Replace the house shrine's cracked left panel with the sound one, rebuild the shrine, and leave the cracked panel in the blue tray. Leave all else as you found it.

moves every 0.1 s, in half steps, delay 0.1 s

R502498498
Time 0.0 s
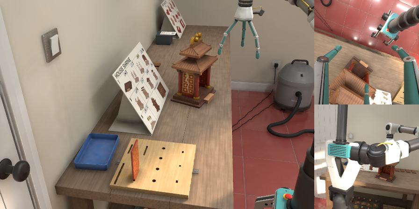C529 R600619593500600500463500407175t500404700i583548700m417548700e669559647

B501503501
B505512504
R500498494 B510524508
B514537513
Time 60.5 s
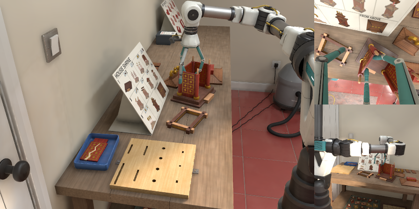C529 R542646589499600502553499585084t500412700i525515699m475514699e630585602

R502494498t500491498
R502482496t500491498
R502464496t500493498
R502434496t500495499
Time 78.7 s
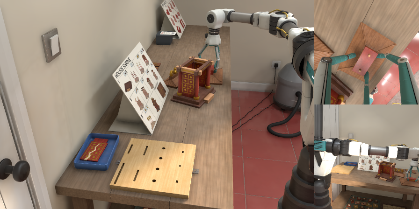C529 R582670666500600500598500481061t500461700i530519701m470518701e647590602

Rt500515500i487490499m514490498
Rt500515499i488488498m513488498
Ri493488499m506489499
Ri498489499m501489499
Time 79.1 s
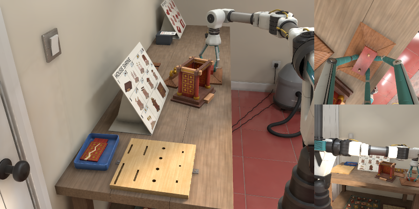C529 R582670666499600500598500481047t500465702i522517702m479517701e647590602

R500498496i500490499m499490499
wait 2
R500482496
R500464496
R500432496502504502500
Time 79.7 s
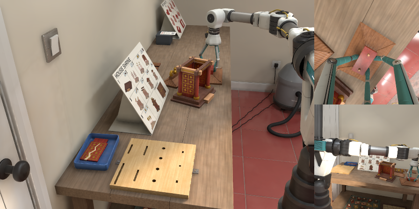C529 R582668666500600500598500481048t500464702i523516702m478516701e647590602

R504404494502508502500
R504376494500510500500
R502364494500512500500
R499358492500512500500
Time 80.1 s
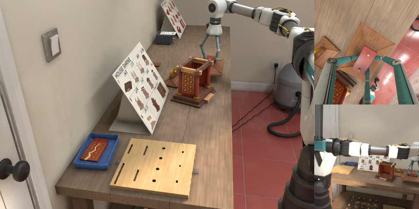C529 R582650666499600500597501476048t500464702i523516702m478516701e647587602

R497360486500512500500
R490364469500512500500
R481376454500512498500
R476404444500510498500
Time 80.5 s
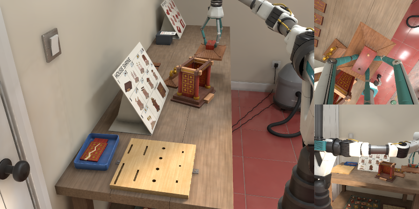C529 R581628662499600500595501468048t500464702i523516702m478516701e643584602

R476434442500508498500
R476454444500506500500e492490499
R474462442500506500500
R464466421500508500500
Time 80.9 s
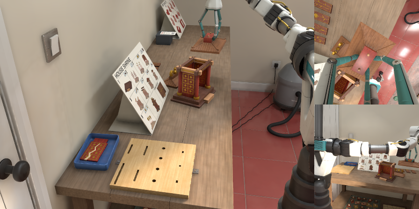C529 R576618653499600501593501464048t500464702i523516702m478516701e642582602

R456474398500510500500
R445480381500510500500
R443482375500512502500
R443484375498512502500
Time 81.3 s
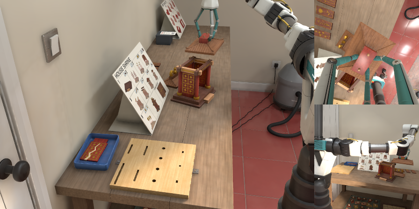C529 R567615635500600501591501458048t500464702i523516702m478516701e642581602

R443486375498512502500
R443488377498512500500
R445490379498512500500
R454504398498512500500
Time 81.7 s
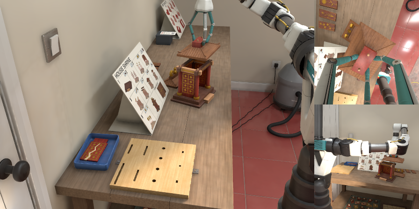C529 R557614614499600501588501452048t500464702i523516702m478516701e637580602

R466522421498510500500
R483534455
R494536479
R500522494
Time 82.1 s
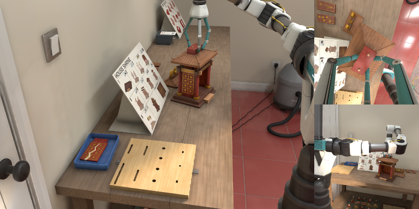C529 R552620604500600501585500448048t500464702i523516702m478516701e634581602

R502508498500500502500
hold
hold
R502494496
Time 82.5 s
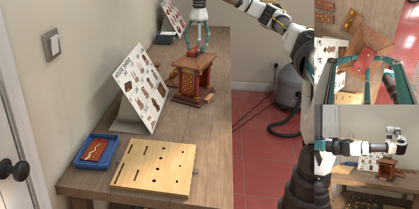C529 R552622604499600500585501448048t500464702i523516702m478516701e635582602

hold
R504496494
R506496494
R508500495
R506502496
R502504496
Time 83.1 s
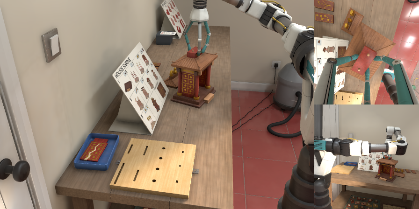C529 R553622603499600500585501448048t500464702i523516702m478516701e636582602

R500506496
R500506496
R502506496
hold
